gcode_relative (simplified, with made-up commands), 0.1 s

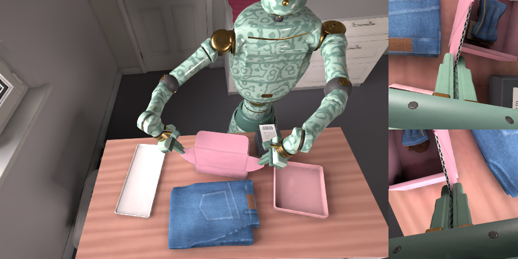R 520 -434 195, 10 49 -86, 98 -21 0, 3. L 581 -103 194, -8 -49 -87, -99 15 0, 3. Base. Camera 1020 -289 1038, -58 -9 -81, -2 100 -9

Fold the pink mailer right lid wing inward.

T1 G91 G1 X-7.3 Y2.3 Z-0.2 A-0.1 B-0.1 C-4.4 S4.6
T2 G91 G1 X-3.4 Y0.4 Z-0.1 A0.1 B-0.1 C3.0 S4.6
